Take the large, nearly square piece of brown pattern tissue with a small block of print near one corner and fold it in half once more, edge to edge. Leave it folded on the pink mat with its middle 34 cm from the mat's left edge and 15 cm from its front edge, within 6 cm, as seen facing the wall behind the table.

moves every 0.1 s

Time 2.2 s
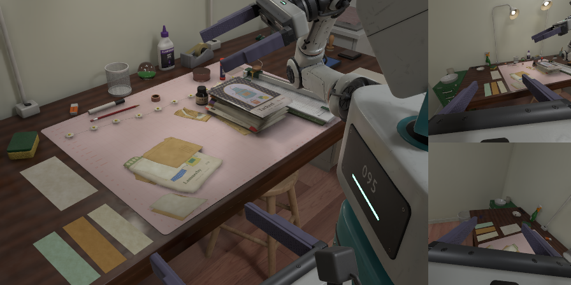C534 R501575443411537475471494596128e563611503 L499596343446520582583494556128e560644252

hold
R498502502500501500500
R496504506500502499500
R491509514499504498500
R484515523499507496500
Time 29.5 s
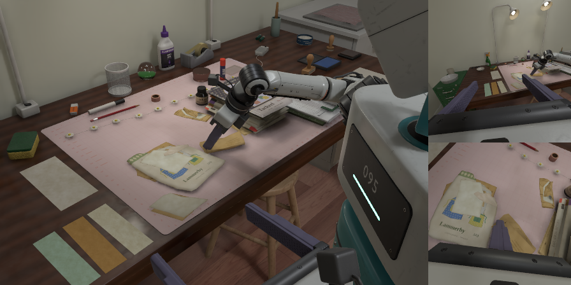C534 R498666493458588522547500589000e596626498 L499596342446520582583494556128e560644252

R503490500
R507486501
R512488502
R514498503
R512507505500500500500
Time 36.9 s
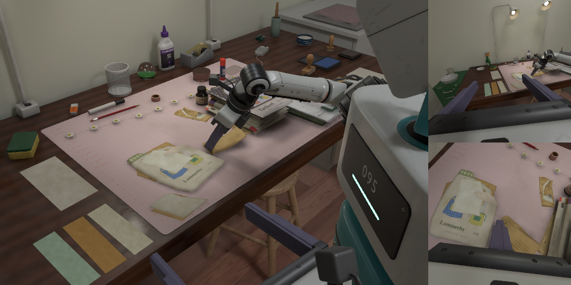C534 R499666493458588522547500589000e597628497 L499596343446520582582494556128e560644252

R500507501
R501506501
R501497501
R502485500
R505473498
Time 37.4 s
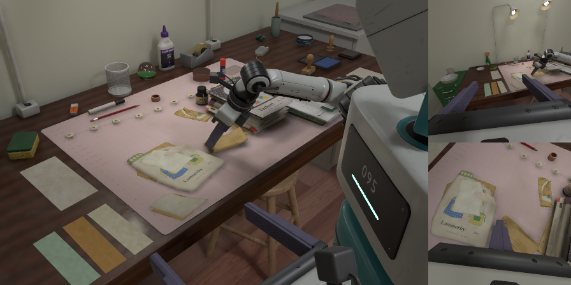C534 R499663493458588522547500588000e596628497 L499596343446520582583494556128e560644252

R509469495
R514473498
R517479501e506501498
R512489501
hold
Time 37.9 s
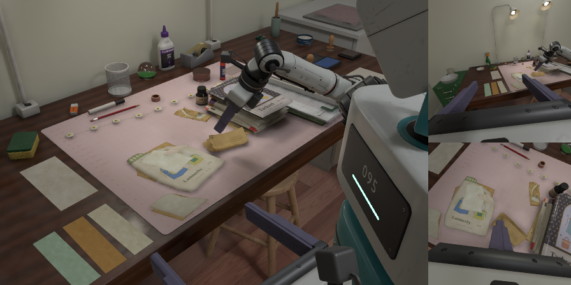C534 R506651492458588522546500589000e597628497 L499596343446520582583494556128e560644252

hold
hold
R502497499500500500540
R506492497500500500540
R511485495500500500540
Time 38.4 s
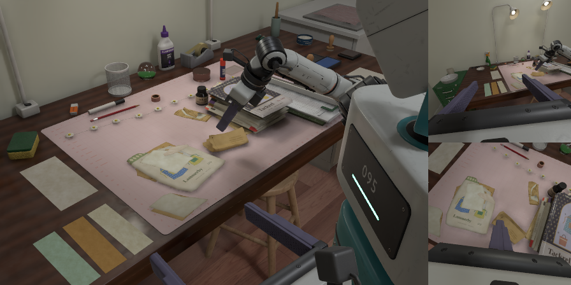C534 R508648491458588522546500589000e597628497 L499596343446520582583494556128e560644252

R515480492500500500540e502495502
R516478491500500500540e503489504
R516479492500500500540e502488503
R512485494500500499540e503490504
R507491496500500499540e501492503
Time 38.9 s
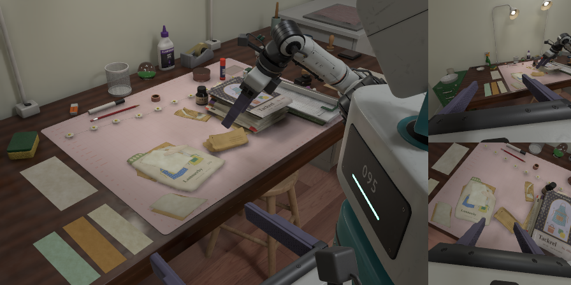C534 R515638487458588522546500589091e598624498 L499596343446520582583494556128e560644252

R503496498500500500529e500496501
hold
hold
hold
hold
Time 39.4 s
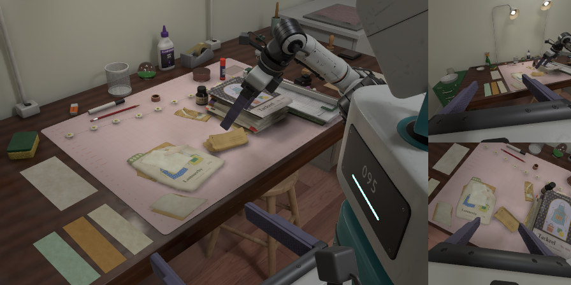C534 R516637487458588522546500589110e598623498 L499596343446520582583494556128e560644252

R500500500
hold
hold
hold
hold
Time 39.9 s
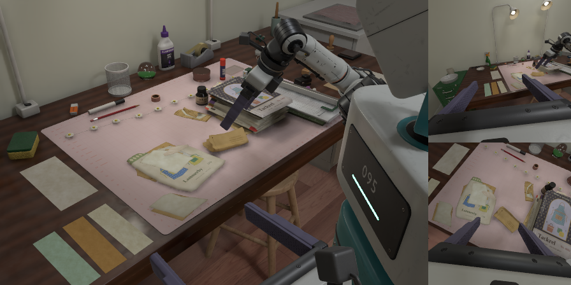C534 R516637487458588522546500589110e598623498 L499596343446520582583494556128e560644252

done
